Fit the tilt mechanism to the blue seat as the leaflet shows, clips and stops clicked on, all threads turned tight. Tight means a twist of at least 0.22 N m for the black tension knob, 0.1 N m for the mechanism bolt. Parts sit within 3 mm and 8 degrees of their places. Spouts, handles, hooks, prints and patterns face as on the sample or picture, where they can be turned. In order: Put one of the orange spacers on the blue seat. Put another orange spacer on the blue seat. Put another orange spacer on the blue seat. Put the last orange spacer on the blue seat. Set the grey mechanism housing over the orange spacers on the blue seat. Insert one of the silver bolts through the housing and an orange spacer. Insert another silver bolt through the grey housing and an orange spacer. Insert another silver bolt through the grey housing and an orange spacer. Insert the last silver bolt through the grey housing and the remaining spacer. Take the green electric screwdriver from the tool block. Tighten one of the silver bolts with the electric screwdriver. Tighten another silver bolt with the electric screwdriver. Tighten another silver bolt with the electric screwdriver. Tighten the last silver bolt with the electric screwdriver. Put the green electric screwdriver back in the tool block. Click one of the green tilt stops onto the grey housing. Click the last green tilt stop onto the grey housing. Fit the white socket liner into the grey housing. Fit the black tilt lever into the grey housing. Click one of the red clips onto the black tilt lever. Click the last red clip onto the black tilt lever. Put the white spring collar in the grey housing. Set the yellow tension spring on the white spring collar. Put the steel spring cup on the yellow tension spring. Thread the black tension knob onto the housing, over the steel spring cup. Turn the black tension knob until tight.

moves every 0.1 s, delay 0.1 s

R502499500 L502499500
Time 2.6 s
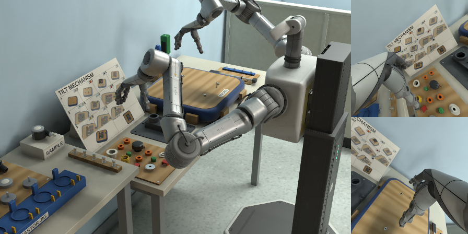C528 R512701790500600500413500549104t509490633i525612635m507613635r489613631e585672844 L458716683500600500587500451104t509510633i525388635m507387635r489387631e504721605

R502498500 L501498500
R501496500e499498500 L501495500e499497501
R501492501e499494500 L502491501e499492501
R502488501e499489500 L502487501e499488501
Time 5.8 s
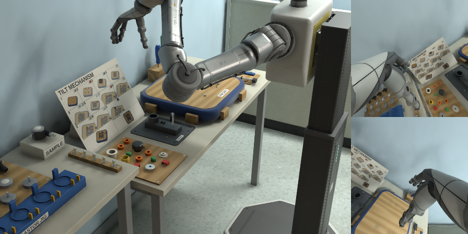C528 R512637790500600500413500549104t509490633i525612635m507613635r489613631e585610844 L458652683500600500587500451104t509510633i525388635m507387635r489387631e504658605

R502477501e499480500 L502477500e499479501
R502478500e499480500 L502478500e499479502
R502479500e499480500 L502478500e499480502
R502478500e499480500 L502478501e499480502
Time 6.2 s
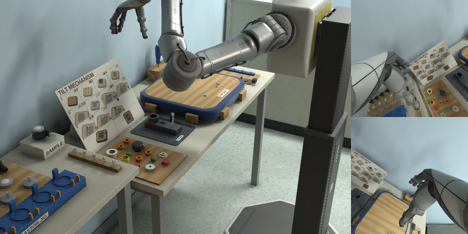C528 R512628790500600500413500549104t509490633i525612635m507613635r489613631e585601844 L458643683500600500587500451104t509510633i525388635m507387635r489387631e504649605

R502479501e499481500 L502479501e499480501
R502482501e499483500 L502481500e500482501
R502486501e498485501 L502485500e500486501
R502490500e498490501 L502489501e500490501
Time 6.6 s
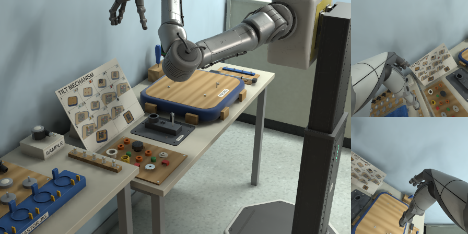C528 R512620790500600500413500549104t509490633i525612635m507613635r489613631e585592844 L458635683500600500587500451104t509510633i525388635m507387635r489387631e504640605

R501494500e499495500 L502494501
hold
L501497500
hold
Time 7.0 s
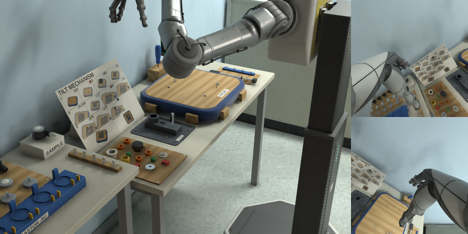C528 R511618790500600500413500549104t509490633i525612635m507613635r489613631e585589844 L458633683500600500587500451104t509510633i525388635m507387635r489387631e504638605

L502498500
hold
B500498500
B501488500
B503473501
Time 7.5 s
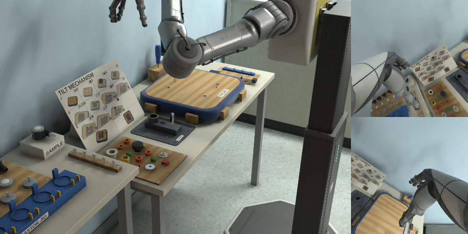C528 R512618790500600500413500549104t509490633i525612635m507613635r489613631e585589845 L458633683500600500587500451104t509510633i525388635m507387635r489387631e504637605

B504459502
B505449502
B505443502
B506443502
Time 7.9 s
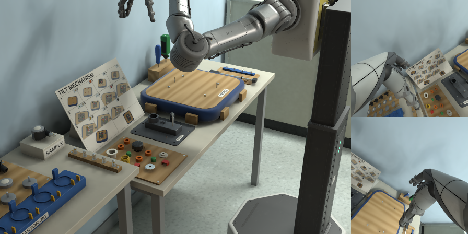C528 R521618811500600500413500549104t509490633i525612635m507613635r489613631e595589865 L468633703500600500587500451104t509510633i525388635m507387635r489387631e513637625

B505449502
B504460501
B502473501
hold
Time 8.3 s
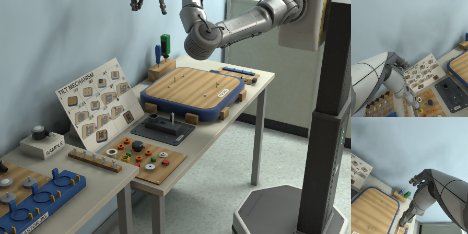C528 R527618826500600499413500548104t509490633i525612635m507613635r489613631e599589879 L475633719500600499587500452104t509510633i525388635m507387635r489387631e520637638

hold
hold
hold
hold
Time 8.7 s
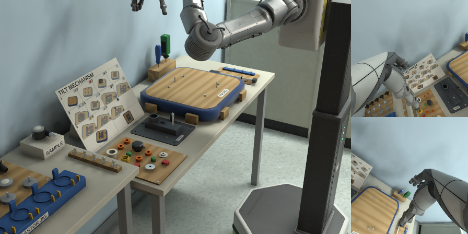C528 R527618825500600500412500548104t509490633i525612635m507613635r489613631e600589881 L474633717500600500588500452104t509510633i525388635m507387635r489387631e522637640

hold
hold
hold
hold
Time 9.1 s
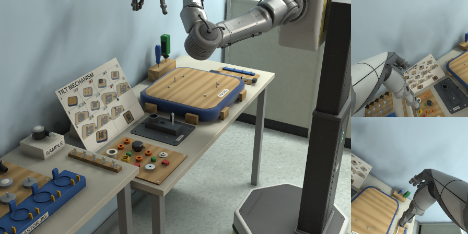C528 R527618827500600500413500548104t509490633i525612635m507613635r489613631e601589881 L475633719500600500587500451104t509510633i525388635m507387635r489387631e521637641

hold
hold
Ri499500500m500493500r500499500
Ri496500500m499472494r499479500
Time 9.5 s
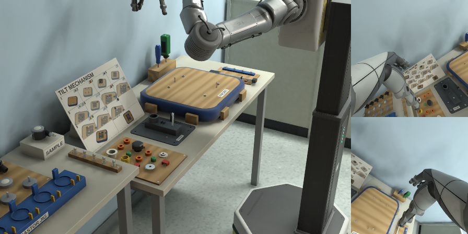C528 R527618826500600500412500548104t509490633i525612635m507612635r489613631e600589881 L475633718500600500588500452104t509510633i525388635m507387635r489387631e522637641

Ri493500500m499447474r499445485
Ri493500499m500447451r500438458
Rr501459444
Ri498502499r502487459
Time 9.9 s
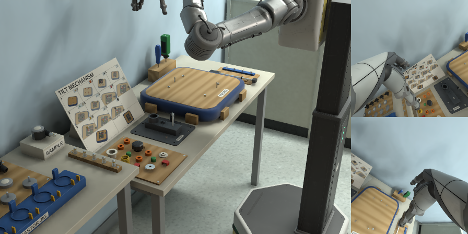C528 R527618826500600500412500548074t509490633i517609635m506551596r488548601e600589881 L475633718500600500587500452104t509510633i525388635m507387635r489387631e521637641

hold
Rm501499494
hold
R502501500499500500500
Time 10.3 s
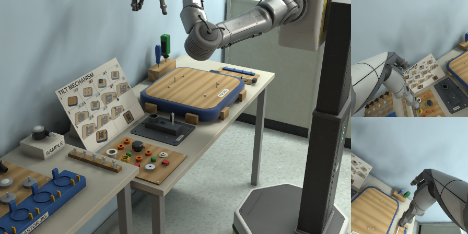C528 R527618826500600500412500548072t509490633i516609635m507547582r490543572e600589881 L475633718500600500587500452104t509510633i525388635m507387635r489387631e521637641

R502504497496500500500m500500499
R502509492492500500500
R503513488487500500500
R504517484483501499500e500519507
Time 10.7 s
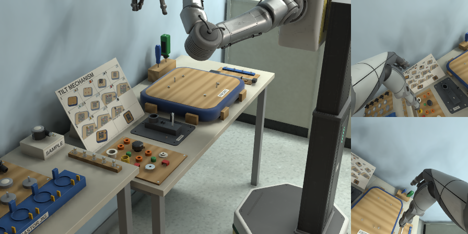C528 R527621823501600492413505548072t509490633i516609635m507547580r490543572e600591882 L475633718500600500587500452104t509510633i525388635m507387635r489387631e521637641

R505519479479502498500e500523508
R506520475474503497500e502528510
R508519472469505496500e504536512
R510516470464507494500e507540513
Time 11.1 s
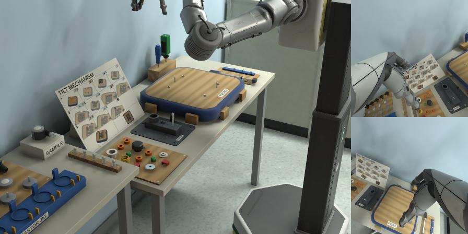C528 R529629812503591459415524547072t509490633i516609635m507547580r490543572e601601885 L475633718500600500587500452104t509510633i525388635m507387635r489387631e521637641

R512511470460509492500e510544513
R513504472456512489500e512550512
R513497476453514485500e516552511
R511490482450516482500
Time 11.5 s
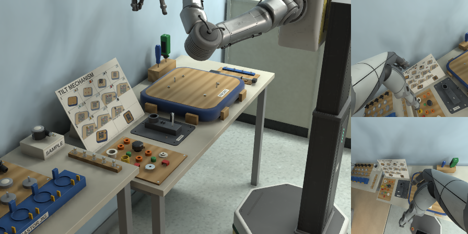C528 R533631797504553415428560534072t509490633i516609635m507547580r490543572e604618891 L475633718500600500587500452104t509510633i525388635m507387635r489387631e521637641

R508484492448519478500
R504481504445520474500e530559506
R500480518443521471500e534556503
R495482533441522468500e539557500
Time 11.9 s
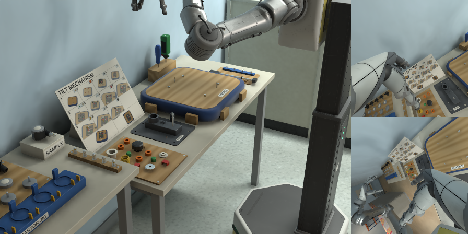C528 R534621795482482403459591490072t509490633i516609635m507547580r490543572e614640894 L475633718500600500587500452104t509510633i525388635m507387635r489387631e522637640

R492489548440522465500
R490501561439521463500
R490515572438521463500
R493530578438521463500
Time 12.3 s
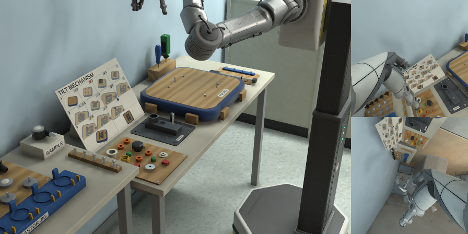C528 R528617819433440456491566425072t509490633i516609635m507547580r490543572e632662894 L475633718500600500587500452104t509510633i525388635m507387635r489387631e522637640

R499546581438521463500
R507560580439521464500
R516572575439521466500
R525581567441522468500
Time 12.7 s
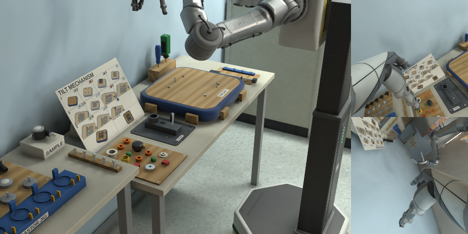C528 R526640855405479522479490403072t509490633i516609635m507547580r490543572e656677889 L475633719500600500587500452104t509510633i525388635m507387635r489387631e522637641

R534587557444523470500
R543589547447524471500
R551588538450525473500
R558585532455527474500
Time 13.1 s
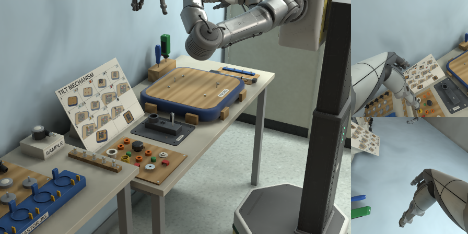C528 R542679879422548541437444446072t509490633i516609635m507547580r490543572e679685880 L475633719500600500587500452104t509510633i525388635m507387635r489387631e521637641

R564581527460529473500e541500480
R567572521466528474500
R565561515472526476500
R561549510477524478500
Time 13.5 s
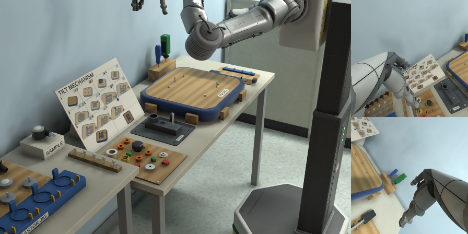C528 R570714889462589524409460507072t509490633i516609635m507547580r490543572e698684871 L475633719500600500587500452104t509510633i525388635m507387635r489387631e521637641

R556540505482521481500
R549531501486517484500e516494492
R540523499489514486500e512495494
R530515499492510489500e507495498
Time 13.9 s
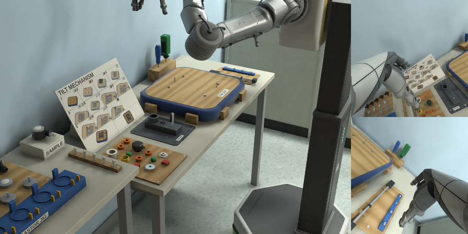C528 R594730890491599506409489540072t509490633i516609635m507547580r490543572e708680867 L475633719500600500587500452104t509510633i525388635m507387635r489387631e521637641

R520509499495507493500e504496500
R510504499e502497501
R504501499e499499501
R502499500500500499500e498500501
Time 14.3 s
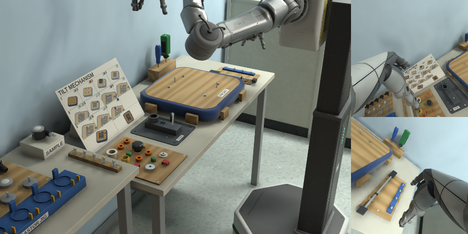C528 R601734890499600500412499548072t509490633i516609635m507547580r490543572e711678866 L475633719500600500587500452104t509510633i525388635m507387635r489387631e521637641

R501499500
hold
Lm500501500
Li498500500m499513501r500507501
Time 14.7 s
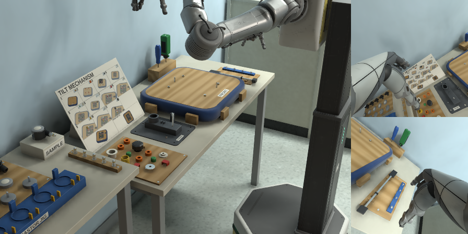C528 R601734890500600500412500548072t509490633i516609635m507547580r490543572e711678866 L475633719500600500587500452104t509510633i525388635m507387635r489387631e521637641

Li495500500m498546486r499535497
Li493500500m499556464r499564471
Li494500500m501544452r500557450
Lm501519465r500528448
